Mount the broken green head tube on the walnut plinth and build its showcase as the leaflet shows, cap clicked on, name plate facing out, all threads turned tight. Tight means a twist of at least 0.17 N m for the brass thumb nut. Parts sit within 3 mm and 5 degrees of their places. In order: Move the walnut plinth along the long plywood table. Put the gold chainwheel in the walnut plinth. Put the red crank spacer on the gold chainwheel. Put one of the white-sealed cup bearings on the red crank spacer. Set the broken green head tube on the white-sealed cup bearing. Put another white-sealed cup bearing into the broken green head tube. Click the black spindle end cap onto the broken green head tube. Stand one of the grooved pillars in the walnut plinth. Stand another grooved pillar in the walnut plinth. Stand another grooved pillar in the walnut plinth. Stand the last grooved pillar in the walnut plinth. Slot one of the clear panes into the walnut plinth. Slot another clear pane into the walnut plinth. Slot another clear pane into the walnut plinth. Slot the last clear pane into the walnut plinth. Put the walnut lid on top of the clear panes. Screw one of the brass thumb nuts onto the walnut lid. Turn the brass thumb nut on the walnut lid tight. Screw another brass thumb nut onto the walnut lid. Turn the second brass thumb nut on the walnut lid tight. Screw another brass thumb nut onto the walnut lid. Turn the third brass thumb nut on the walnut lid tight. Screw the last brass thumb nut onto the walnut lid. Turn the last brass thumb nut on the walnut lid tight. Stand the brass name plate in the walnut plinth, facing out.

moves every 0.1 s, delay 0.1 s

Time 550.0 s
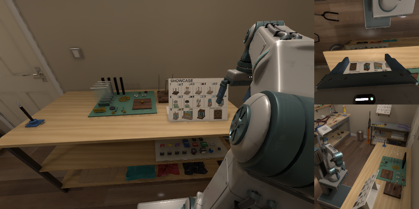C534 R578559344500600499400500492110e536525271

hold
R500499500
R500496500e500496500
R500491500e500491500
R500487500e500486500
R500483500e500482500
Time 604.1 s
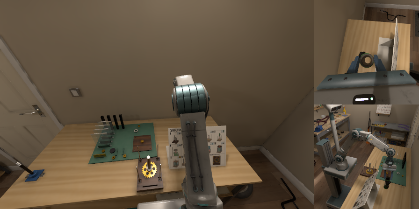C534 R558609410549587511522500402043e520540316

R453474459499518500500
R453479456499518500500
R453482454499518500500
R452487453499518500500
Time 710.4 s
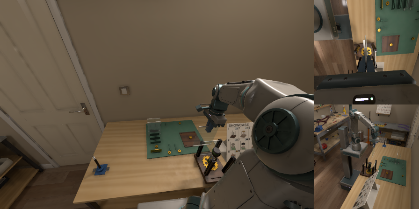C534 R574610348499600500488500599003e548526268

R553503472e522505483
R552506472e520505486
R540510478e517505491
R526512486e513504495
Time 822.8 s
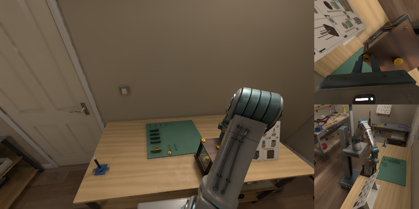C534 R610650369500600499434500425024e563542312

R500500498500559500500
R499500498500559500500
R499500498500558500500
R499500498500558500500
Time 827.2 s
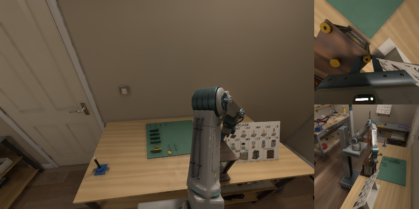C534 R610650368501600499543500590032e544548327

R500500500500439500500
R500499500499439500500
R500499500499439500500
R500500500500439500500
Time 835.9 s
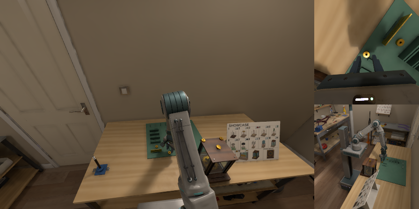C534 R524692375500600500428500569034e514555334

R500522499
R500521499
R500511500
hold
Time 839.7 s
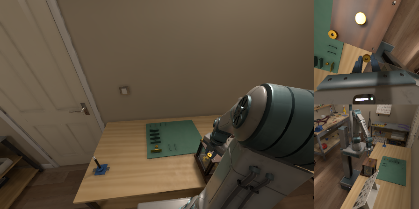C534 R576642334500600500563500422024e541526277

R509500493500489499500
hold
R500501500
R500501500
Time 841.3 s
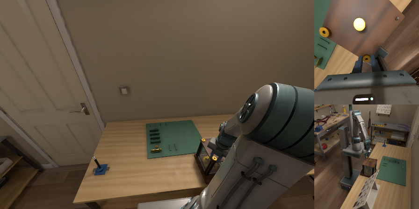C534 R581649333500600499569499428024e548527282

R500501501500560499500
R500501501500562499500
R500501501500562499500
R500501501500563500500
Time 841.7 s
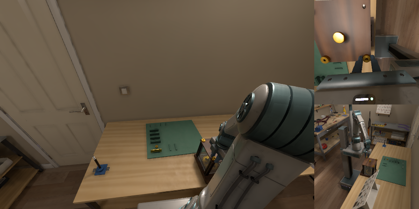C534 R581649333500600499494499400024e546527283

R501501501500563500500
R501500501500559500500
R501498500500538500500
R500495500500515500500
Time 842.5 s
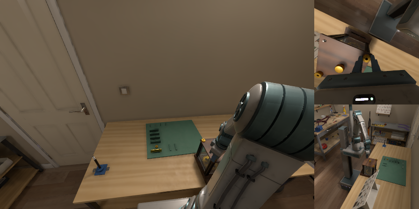C534 R581649333500600499417499445024e545527283

R500501500500558499500
R500501500499559500500
R500501500500559500500
R500501500500559500500
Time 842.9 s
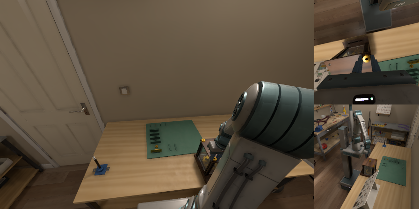C534 R581649333500600499403500524024e545527284

R500501500500559500500
R500501500500559500500
R500501500500559500500
R500501500499559500500
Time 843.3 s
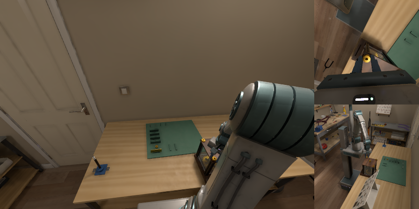C534 R581649333500600500454500589024e544527285

R500501500500559500500
R499501500500559500500
R499501500500559500500
R499501500500559500500
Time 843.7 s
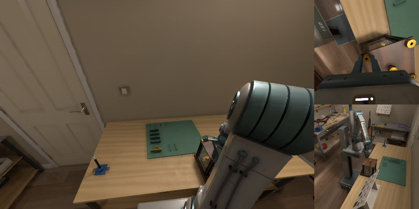C534 R581649333500600499536501593024e543527285

R499501500499559500500
R499501500499559500500
R500501500500559500500
R500501501500559500500
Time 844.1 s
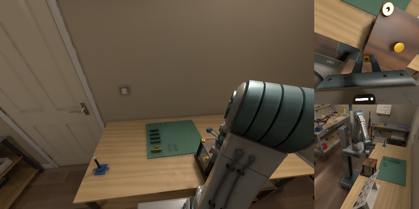C534 R581649333500600499594500535024e542527286

R500501501500559500500
R500501501500555499500
R500501501500535499500
R500501501500514500500
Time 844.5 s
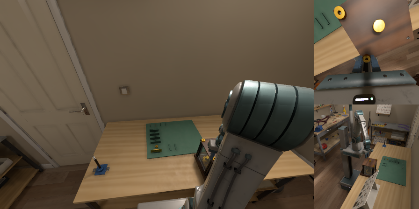C534 R581649333500600499590500457024e541527287

hold
hold
R500501501500499500510
R500501501500499500507
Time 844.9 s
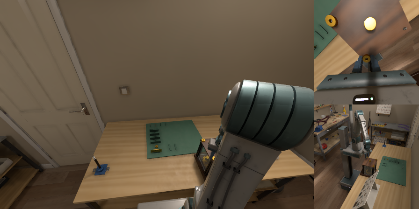C534 R581649333500600499588500452024e541527287

hold
hold
R500500499500496500500
R500500500500477500500
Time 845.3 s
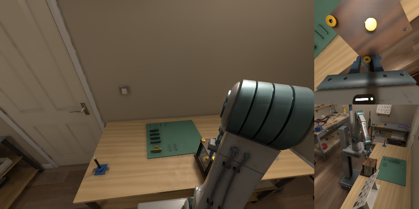C534 R581649333500600499588500453034e541527287

R500500500500455500500
R500500500500443500500
R500500499500441500500
R500500500500441501500
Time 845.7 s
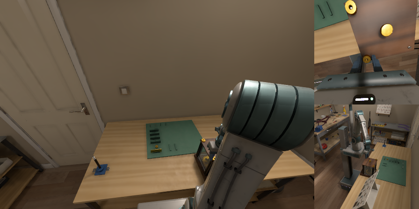C534 R581649333500600499599500515031e542527286

R500500500500441501500
R500500500500442500500
R500499500500442500500
R500499500500441500500
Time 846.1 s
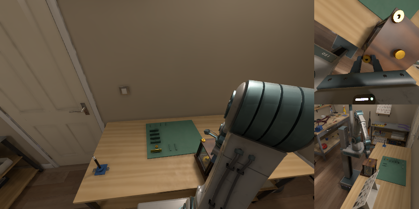C534 R581649333500600499555501584031e542527286

R500500500500441501500
R500500500500441501500
R500500500500441500500
R500500500500441500500
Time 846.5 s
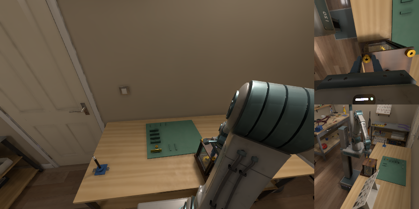C534 R581649333500600499473501596031e543527285

R500500500500441500500
R500500500500441501500
R500500500500441500500
R500500500500441500500
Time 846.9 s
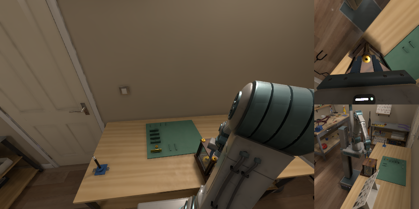C534 R581649333500600499410500544031e544527285

R500500500500441500500
R500500500500442501500
R500500500500442501500
R500500500500441500500
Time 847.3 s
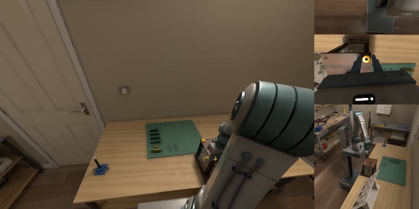C534 R581649333500600499408499462031e545527284

R500500500500441500500
R500500500500441500500
R501500500500441500500e505500496
R501500500500441500500
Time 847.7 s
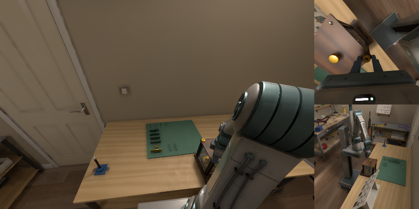C534 R581649333500600499468499405031e546527283

R500500500500441501500
R499500500500441501500
R500500500501445501500
R500500500501460500500
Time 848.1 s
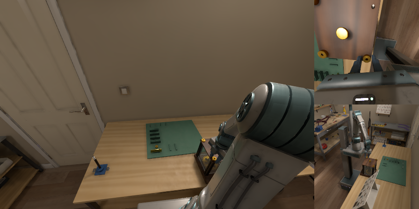C534 R581649333500600499549499413031e547527282

R500500500500477500481
R500500500500491500500
hold
R500500500500500500500
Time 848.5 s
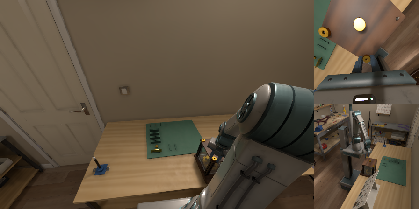C534 R581649333500600499573499432023e547527282

R500500500500504500500
R500500500500524500500
R500500500500546500500
R500500500500557500500
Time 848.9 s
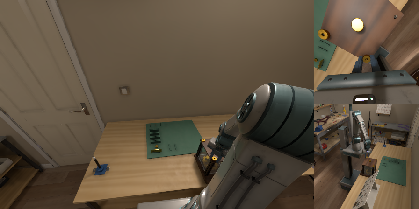C534 R581649333500600499556499417023e547527282

R500500500500560500500
R500500500500560499500
R500500500500560499500
R500500500500560500500
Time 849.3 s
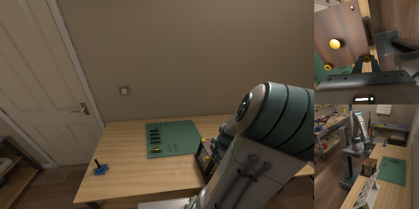C534 R581649333500600499474499403023e546527283

R500500500500560500500
R500500500500560500500
R500500500500560500500
R500500500500560500500
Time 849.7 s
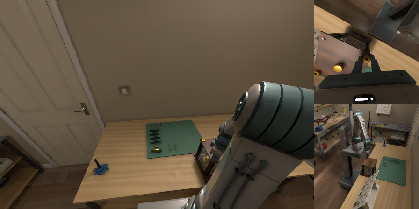C534 R581649333500600499410500457023e545527284

R500500500500561500500
R500500500499561500500
R500500500499560500500
R500500500500560500500
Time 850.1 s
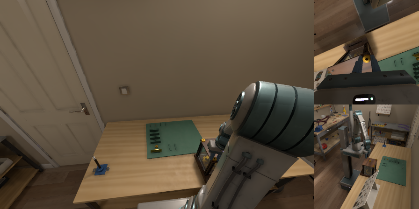C534 R581649333500600499409500541023e544527285

R500500500500560499500
R500500500500560499500
R500500500500560500500
R500500500500560500500
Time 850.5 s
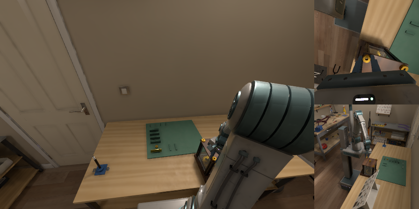C534 R581650333500600499472501596023e543527285

R500500500500560500500
R500500500500560500500
R500499500499560500500
R500500500499560500500
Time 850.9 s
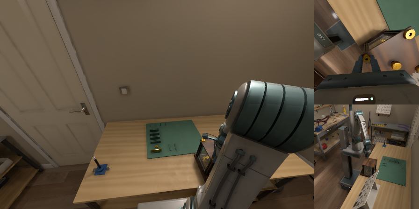C534 R581650333500600499555500584023e542527286

R500500500500560500500
R500500500500560499500
R500499500500560500500
R500499500500561500500
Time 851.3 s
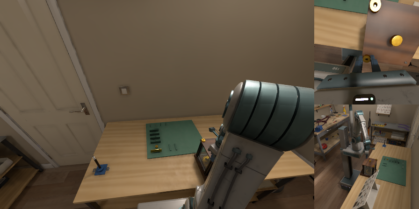C534 R581650333500600499599500513023e541527287

R500499500500557500500e500500500
R500499500500536500500
R500499500500514500500
hold
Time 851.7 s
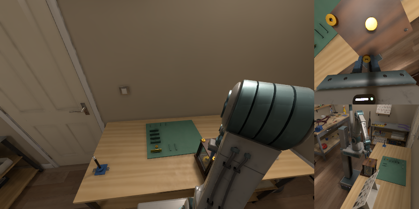C534 R581650333500600500587500450023e541527287

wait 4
R500498501
hold
hold
R500498501500500500510
R500498501500500500508
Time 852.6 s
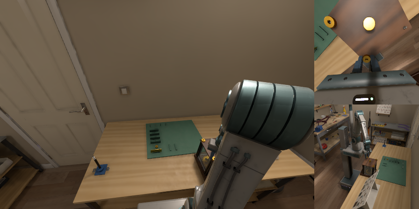C534 R581649333500600500586500450034e541527287

R500499500
hold
R500501500500487500500
R500500500500465500500
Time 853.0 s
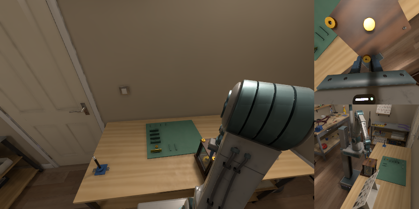C534 R581649333500600500590500455031e541527287

R500500499500448500500
R500500500500442500500
R500500500500441500500
R500500500500440500500
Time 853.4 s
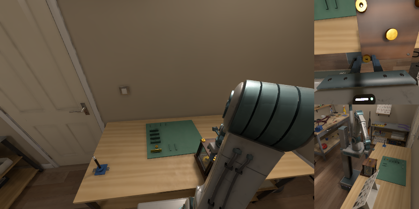C534 R581649333500600499595500532031e542527286

R500500500500440500500
R500500500500441500500
R500500500500441501500
R500500499500441501500
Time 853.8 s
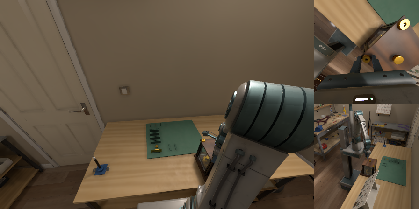C534 R581649333500600499538501593031e543527285

R500500500500441500500
R500500500500441500500
R500500500500441500500
R500500500500441500500
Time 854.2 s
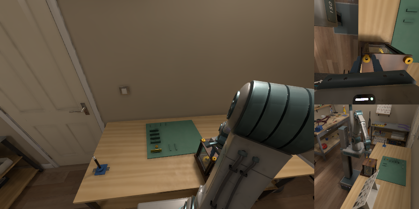C534 R581649333500600499456501590031e543527285

R500500500500440500500
R500500500500441501500
R500500500500441501500
R500500500500441500500
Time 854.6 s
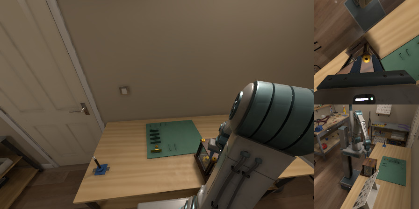C534 R581649333500600499403500525031e544527285

R500500500500441500500
R500499500500441500500
R501500500500440500500
R500500500500440500500
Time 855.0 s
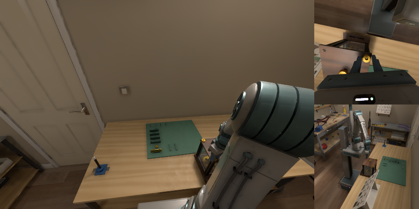C534 R581649333500600499417500444031e545527284

R500500500500441500500
R500500500500441500500
R500500500500441500500
R500500500500441501500
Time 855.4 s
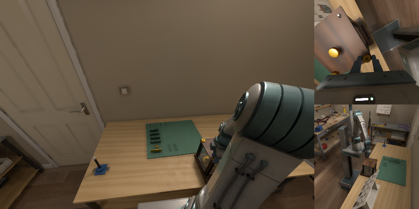C534 R581649333501600499488499401031e546527284

R500500500500441501500
R500500500500441500500
R500500500500451500500
R500500500500469500500
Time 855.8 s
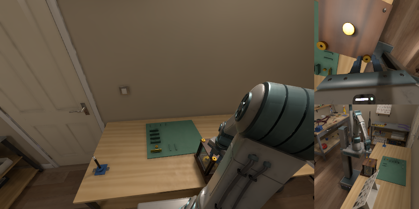C534 R581649333500600499563499423031e546527283

R500500500500485500481e504500497
R500500500
R500500500501499501500
hold
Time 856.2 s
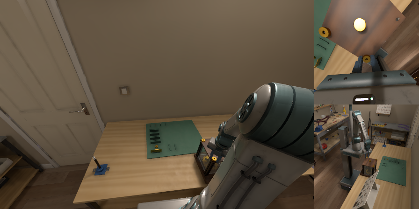C534 R581650333500600499573499432024e548527282

R500500500500513500500
R500500500500536500500
R500500500500553500500
R500500500500559500500
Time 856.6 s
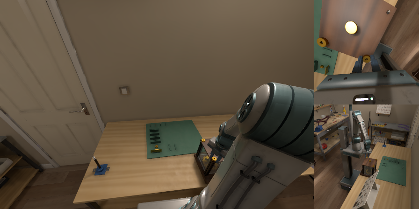C534 R581650333500600499538499407024e547527283

R500500500500560500500
R500500500500561500500
R500500500499561500500
R500500501499560500500
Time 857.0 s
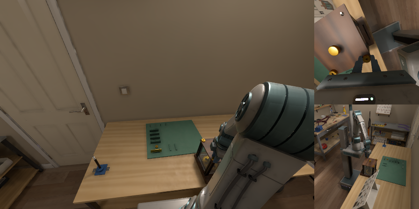C534 R581650333500600500454499411024e546527283

R500500501499560500500
R500499501499560500500
R500499501500560500500
R500500501500560500500
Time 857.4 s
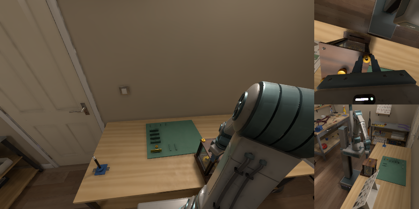C534 R581650333500600499403500478024e545527284

R500499501500560499500
R500499501500560499500
R500499501500560499500
R501499501500561500500
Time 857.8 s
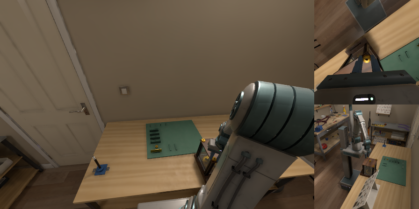C534 R581650333500600499420500560024e544527285

R501499501500561500500
R501499501500560499500
R501499501500560499500
R501499501500560499500
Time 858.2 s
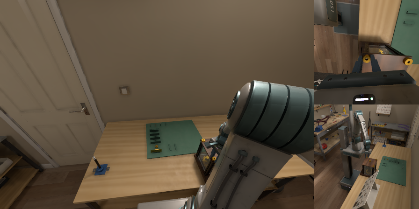C534 R581650333500600499494501600024e543527285

R501499501500560499500
R501499500500560500500
R501499500500560500500
R501499500500560500500
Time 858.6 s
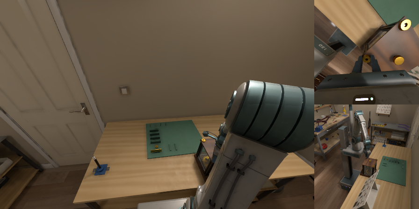C534 R581650333500600500572500569024e542527286

R501499500499561500500
R500499500499561500500
R500499500499560500500
R500499500500560499500
